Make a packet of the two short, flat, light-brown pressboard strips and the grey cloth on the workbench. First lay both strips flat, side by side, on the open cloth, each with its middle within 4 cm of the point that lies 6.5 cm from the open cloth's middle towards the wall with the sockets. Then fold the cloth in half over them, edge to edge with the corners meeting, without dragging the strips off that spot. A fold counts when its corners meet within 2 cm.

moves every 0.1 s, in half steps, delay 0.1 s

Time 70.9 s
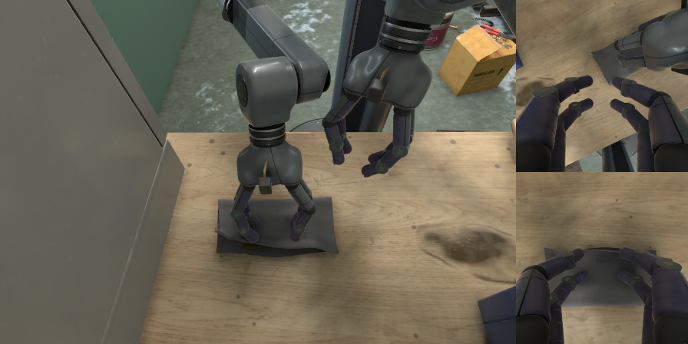C557 R493628304499587450400500503058t522461676i522538676m478539676r478462676e474574443 L531601324479591465415500553030t522525676i522475676m478475676r478525676e644503336

hold
hold
R500488502
R500472504
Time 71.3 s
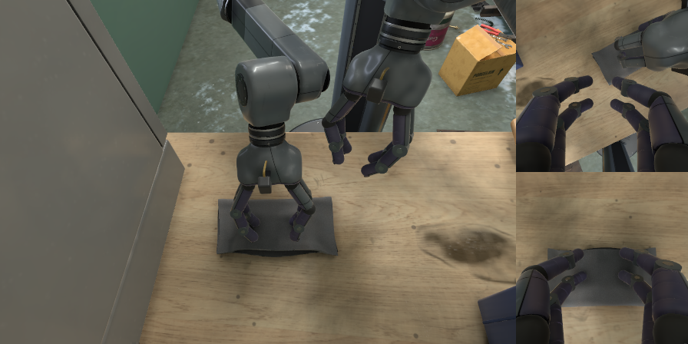C557 R493627304499587450400500503058t522461676i522538676m478539676r478462676e473574443 L531601324479591465415500553030t522525676i522475676m478475676r478525676e644503336

R500450512
R501434524504500500500
R501426542508500501500e476492511
R501428559510500499500e471494519
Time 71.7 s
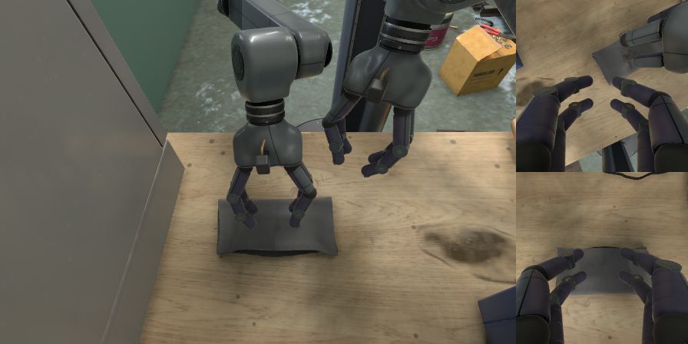C557 R493616308499587451400500503058t522461676i522538676m478539676r478462676e471574444 L531601324479591465415500553030t522525676i522475676m478475676r478525676e644503336

R500434564510500499500e475498521
R502442563512500500500e482500516
R502454549e487498508
R500470532508500501500
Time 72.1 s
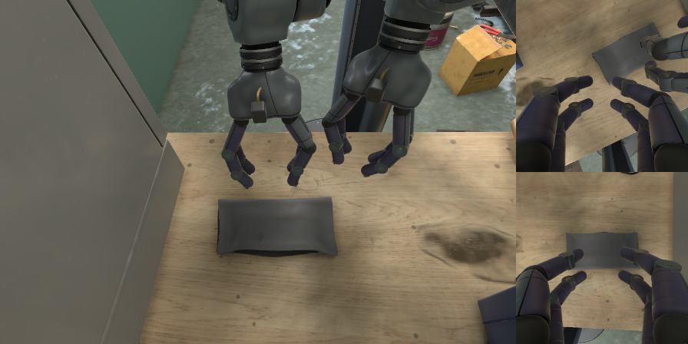C557 R493602322499590457400500503058t522461676i522538676m478539676r478462676e465573449 L531601324479591465415500553030t522525676i522475676m478475676r478525676e644503336

R500486516
hold
R500500500
hold
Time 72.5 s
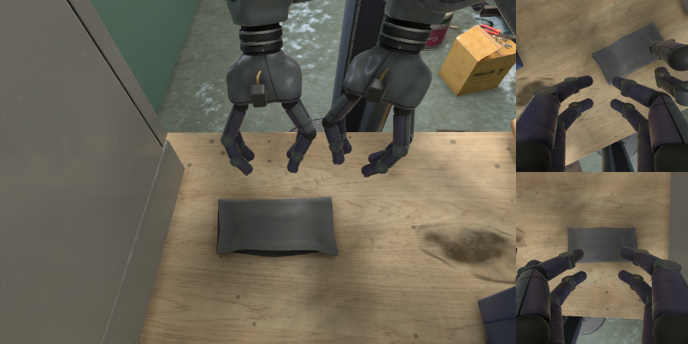C557 R493599325498591459400500503058t522461676i522538676m478539676r478462676e464573450 L531601324479591465415500553030t522525676i522475676m478475676r478525676e644503336

hold
hold
hold
hold
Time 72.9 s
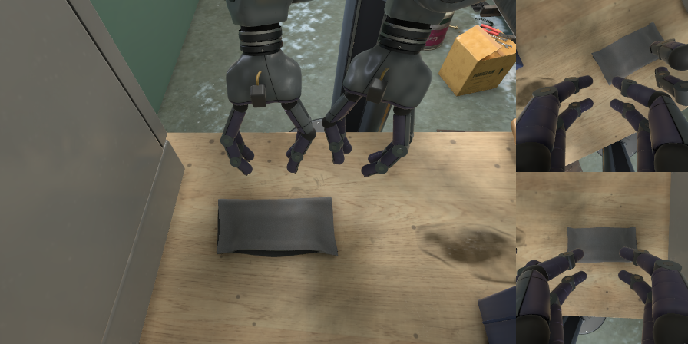C557 R493599325498591459400500503058t522461676i522538676m478539676r478462676e464573449 L531601324479591465415500553030t522525676i522475676m478475676r478525676e644503336

hold
hold
hold
hold
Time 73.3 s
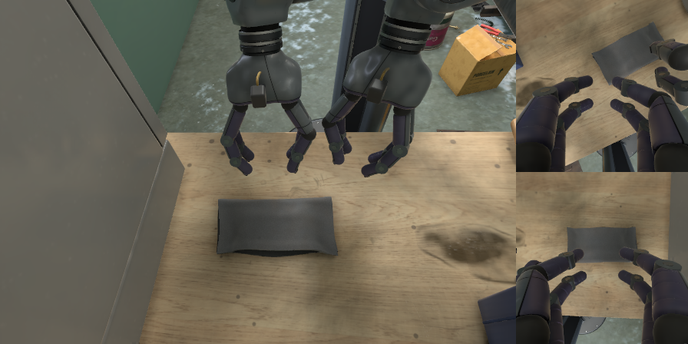C557 R493599325498591459400500503058t522461676i522538676m478539676r478462676e464573449 L531601324479591465415500553030t522525676i522475676m478475676r478525676e644503336

done
